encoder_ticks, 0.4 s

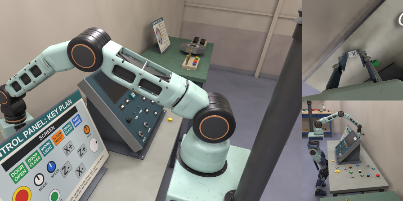R joints -8 62 -9 67 10 52 26, 653 36 830, -1 0 -100, -48 -88 1, 44. Torso joints 390. Base. Camera 68 563 1480, 20 -86 -47, -96 -28 9
1955,2755,1949,2814,2158,2635,2349,44,390,0,0,2048

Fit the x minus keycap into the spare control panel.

1956,2762,1950,2813,2159,2630,2349,22,390,0,0,2048
